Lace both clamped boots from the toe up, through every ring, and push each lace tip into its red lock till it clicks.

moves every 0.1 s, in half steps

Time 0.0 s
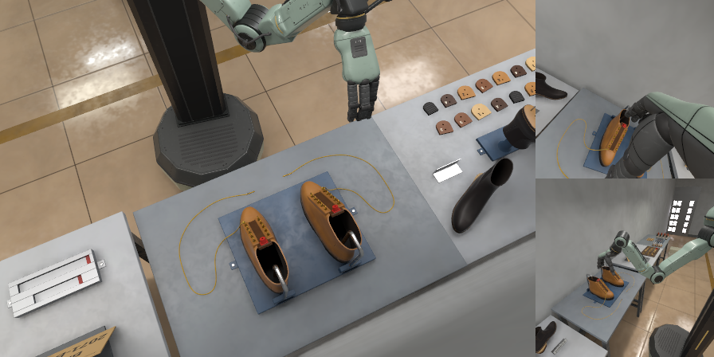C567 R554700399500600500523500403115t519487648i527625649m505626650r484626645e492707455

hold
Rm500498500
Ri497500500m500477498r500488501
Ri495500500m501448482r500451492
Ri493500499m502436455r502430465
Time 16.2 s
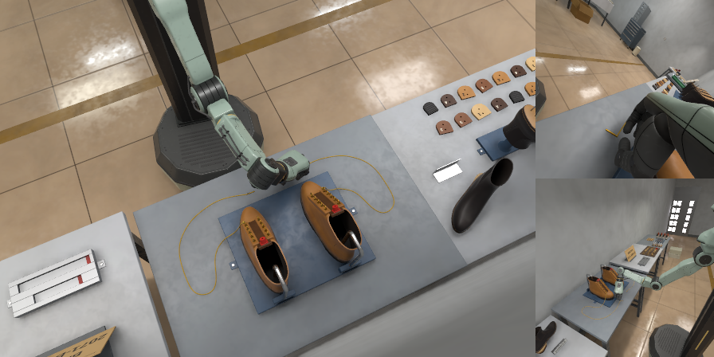C567 R517801386506600496569499572001t522541628i524572630m508552589r487548579e453756436

R500500500500500500500
R500500500
hold
R496502504
R491508511
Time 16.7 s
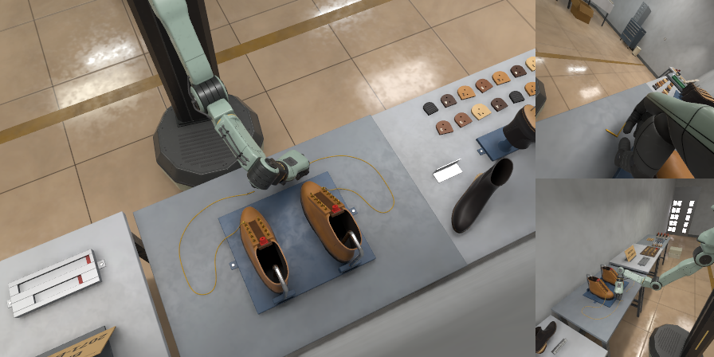C567 R517801387506600496569499572001t522541628i524572630m508552589r487548579e453756437

R487514517
R486516521500502502500
R488516519
R489516517
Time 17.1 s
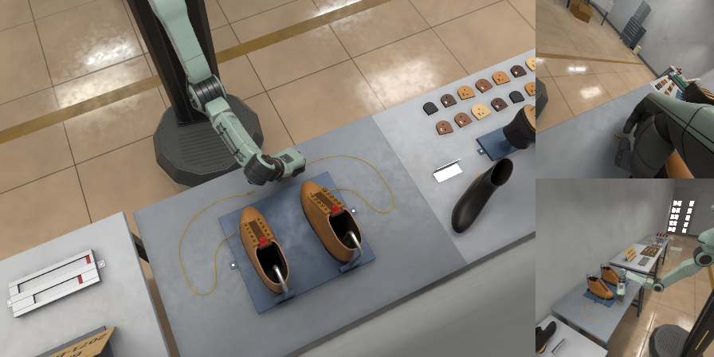C567 R514804391505600496570499571001t522541628i524572630m508552589r487548579e451760441

R491514511
R494514504
R498512500
R500510500
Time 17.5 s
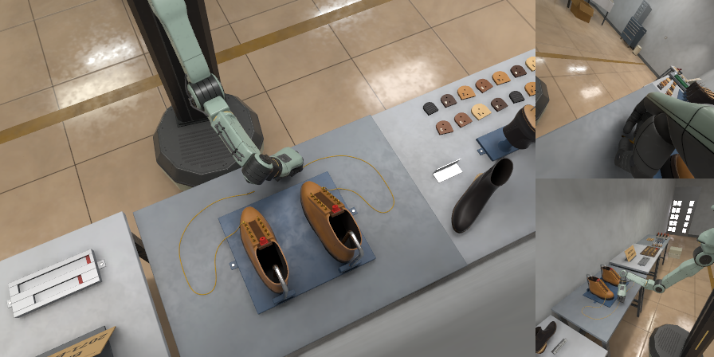C567 R513807392505600496570499572001t522541628i524572630m508552589r487548579e450762443

R500508500
hold
hold
Rt500501500
Rt500505500i500496501
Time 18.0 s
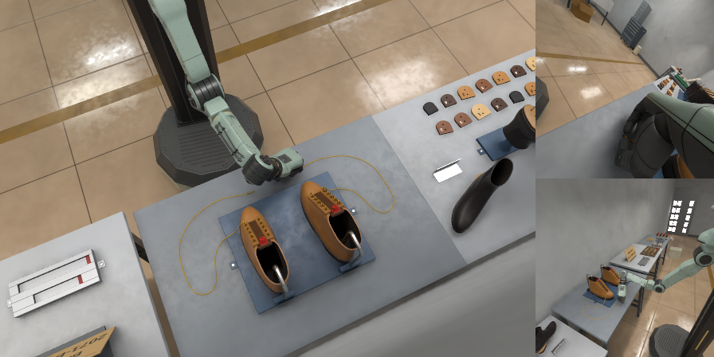C567 R513808392505600496570499572001t522542628i524571630m508552589r487548579e450762443

hold
hold
Rt500503501i500496501
Rt500503501i500496501
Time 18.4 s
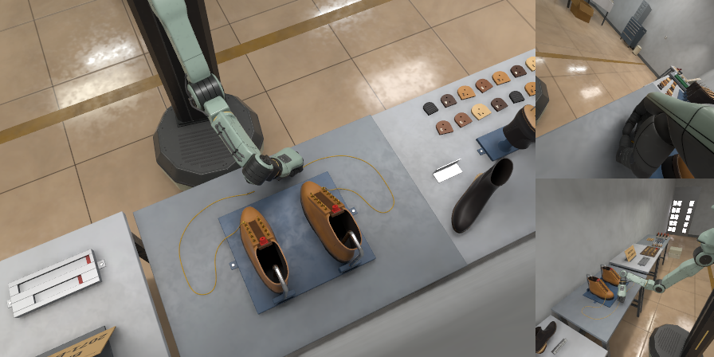C567 R513808392505600496570499572000t522547629i525566630m508552589r487548579e450762443

Rt500503500i500496501
Rt500500499i500499500
Rt501503497i501497498m500500498r500500498
Rt501504497m500500496r500500496
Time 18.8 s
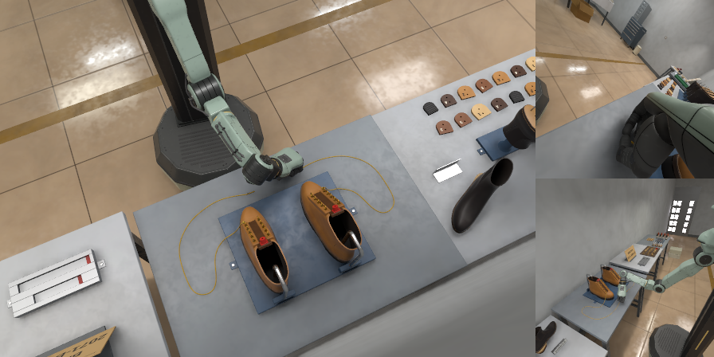C567 R513808392505600496570499572000t522547629i525565630m508552588r487548578e450762443

Rt501506497i501496498
Ri501495498m500500496r500500496
Rt501507497m500500496r500500497
Rm500500496r500500497
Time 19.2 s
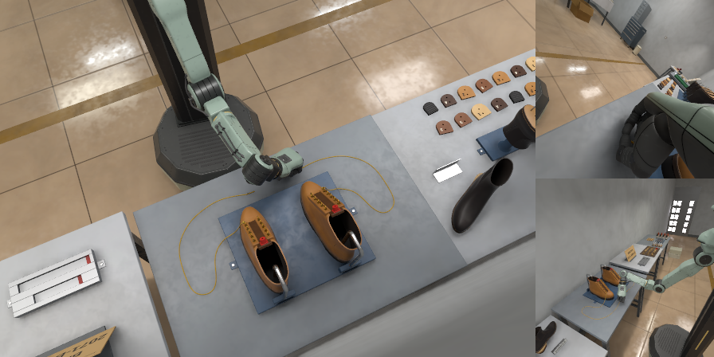C567 R513808392505600496570499571000t522548629i526565630m508552583r487548573e450762443

Rm500500496r500501497
R498496502
R500488502m500500496r500501497
R500482500500502498500
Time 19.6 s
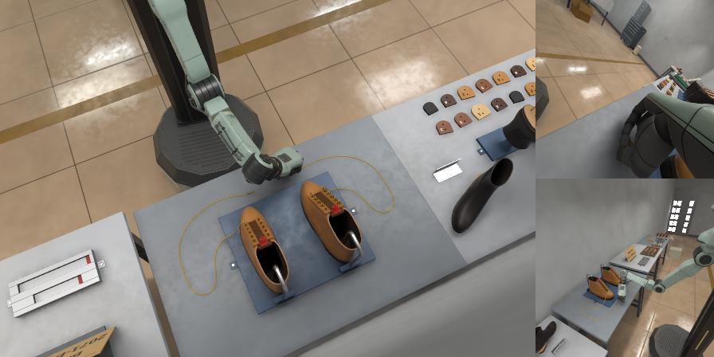C567 R513807392505600496570499571000t522548629i526565630m508552579r486549571e450762443

R500480498500506496500i501494497m500501497r500501497
R500478498499510494500
R502478498499516492500
R502480496499524490500i500494497m500501499r500501499
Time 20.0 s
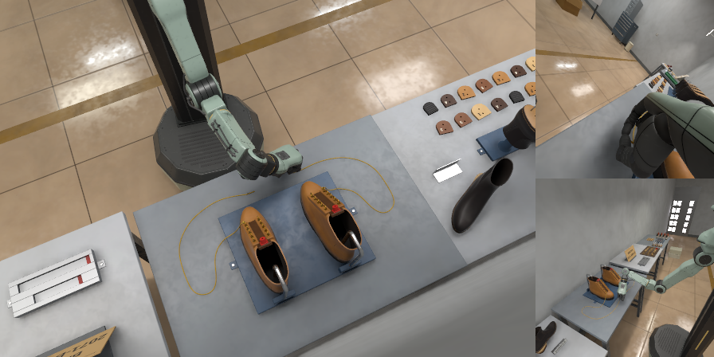C567 R514801392510599495577496564000t523548629i526565630m508553576r486550568e448763444

R500482496499528486500
R500484496499530484500
R501484494499530484500
R501484494497528484500
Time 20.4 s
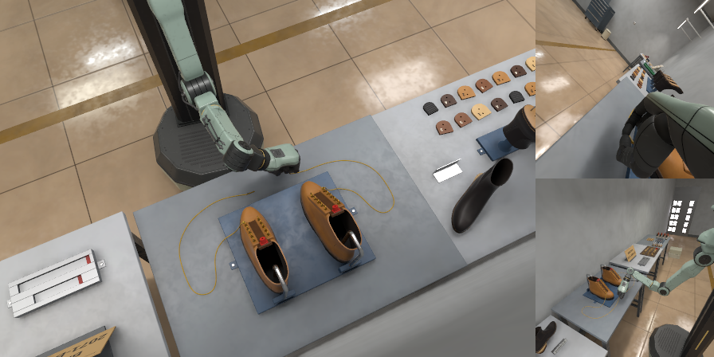C567 R514797390520598490589487545000t522548629i525565630m508554575r486551567e442768451

R502486496497528484500
R502486496499530486500
R502484496499530486500
R502486496499530484500
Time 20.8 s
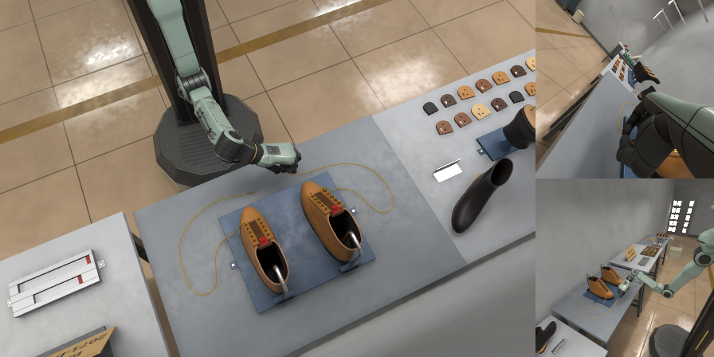C567 R515794389527595484594477524000t522548629i525565630m508554575r486551567e437772459

R502486496499530484500
R502486496497530484500
R502486498497530484500
R504486498499528486500
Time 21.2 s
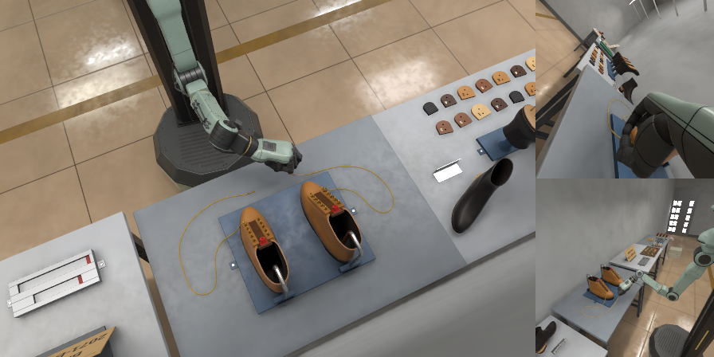C567 R516790388534591475594466502000t522548629i525565630m508554575r486551567e433776468

R504486496499528486500
R502490498497518490500
hold
hold
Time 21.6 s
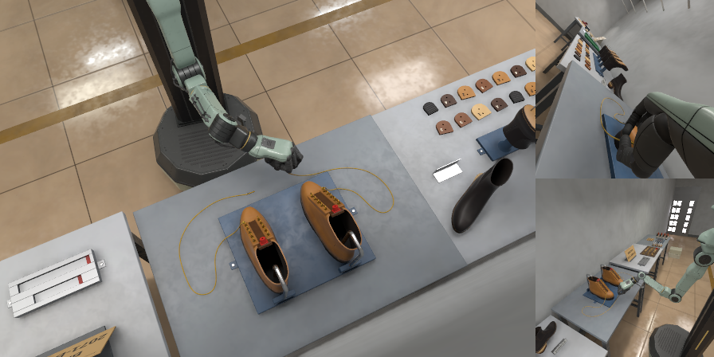C567 R516788387536589471592461492000t522548629i525565630m508554575r486551567e430778473

hold
hold
R510484497497508494500
R523468492497516488500
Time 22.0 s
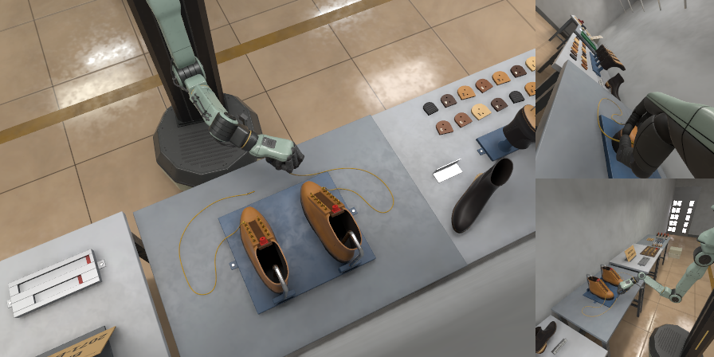C567 R518786386537587468590458489000t522547629i525565630m508554575r486551567e430778474

R533454491494522482500
R537446489492526481500
R539444489492528479500
R541444488492528479500
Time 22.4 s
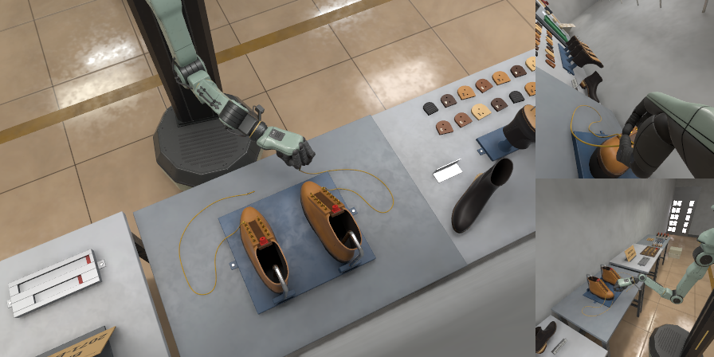C567 R526774383542580457579445474000t522547629i525565630m508554575r486551567e431778477

R541444488492528479500
R543444488492528477500
R541448488492526479500
R537450489490526481500
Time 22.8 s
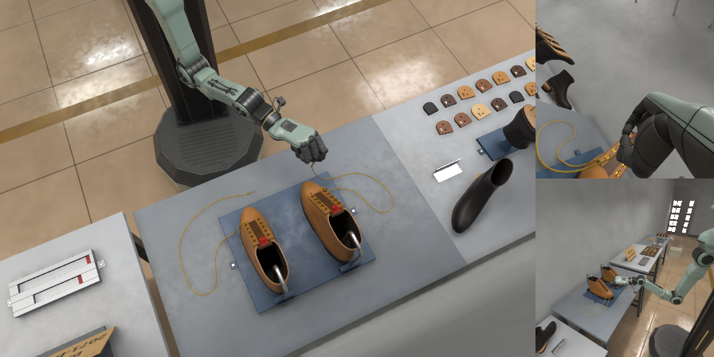C567 R535762380544570444562431462000t522547629i525565630m508554575r486551567e435778477

R533460489492524483500
R527476492494522482500
R523484492493520485500
R517496492493518487500
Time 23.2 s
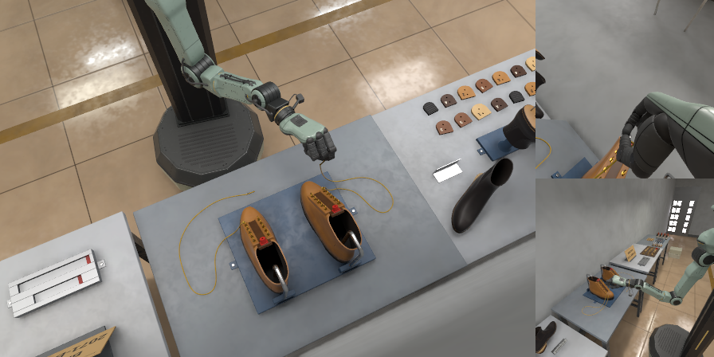C567 R541756378542562434547423457000t522548629i525565630m508554575r486551567e439777477

R509510491495518486500
R507520491497516486500
R507524493495516488500
R503530494495516490500
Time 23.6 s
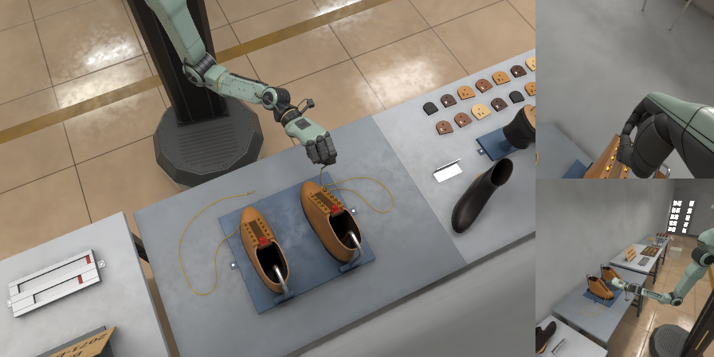C567 R543760376539557428535418455000t522547629i525565630m508554575r486551567e440777478

R501536494497514490500
R499540492497514488500
R497542492495514488500
R497546490495514488500
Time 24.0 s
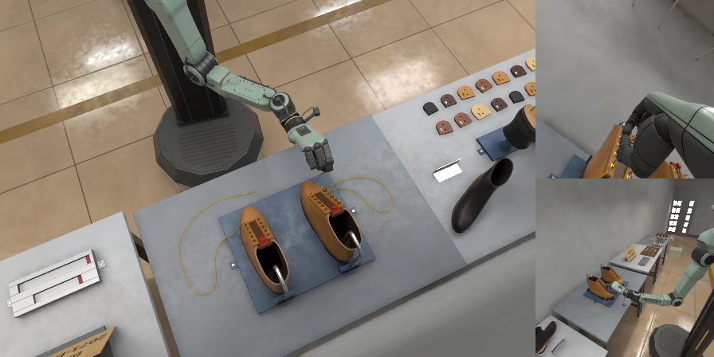C567 R543768374536552422523414454000t522547629i525565630m508554575r486551567e441777479

R493544487497514490500
R484532481497510494500
R478520478
R474512476
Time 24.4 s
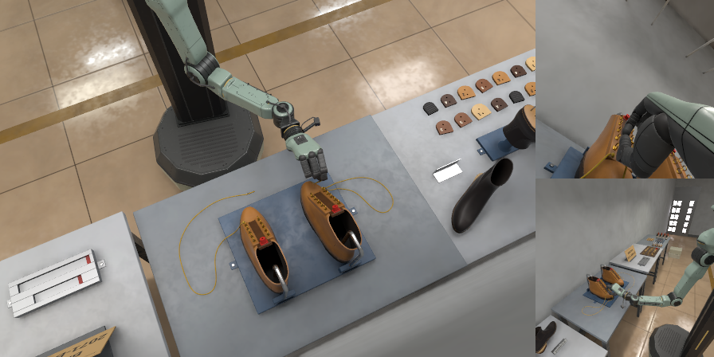C567 R540776370533548419516412454000t522547629i525565630m508554575r486551567e442777478

R478506482
R489502491
hold
R500500500
hold
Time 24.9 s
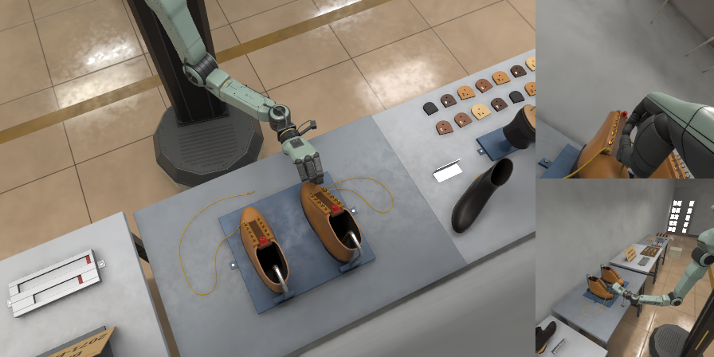C567 R537777368533548419516412454000t522547629i525565630m508554575r486551567e440777478

R500500500504500500500
R500502498510496499500
R498502496516492501500
R498500496518488500500
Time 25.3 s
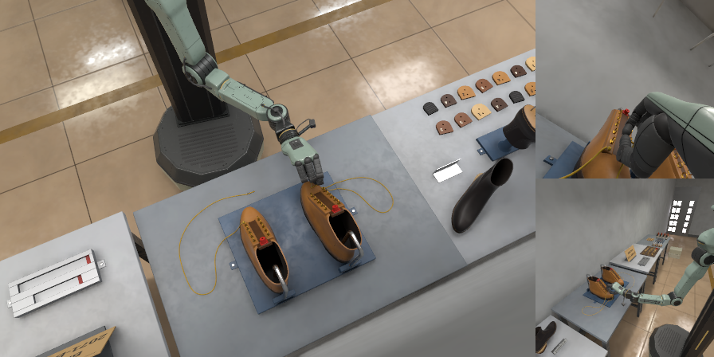C567 R537777367535554424517416449000t522547629i525565630m508554575r486551567e440777478

R500498496518488500500
R500500498518490500500
R500500498518490500500
R500500496518490500500
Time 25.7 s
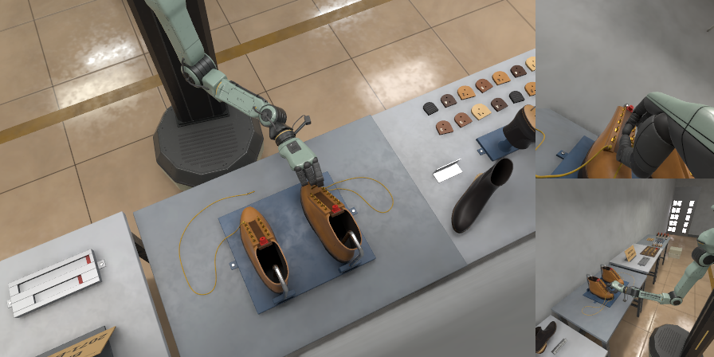C567 R537778367541564435522424439000t522547629i525565630m508554575r486551567e439777477

R501502494518490500500
R501504494520488502500
R501504494518490500500
R503508492510494499500
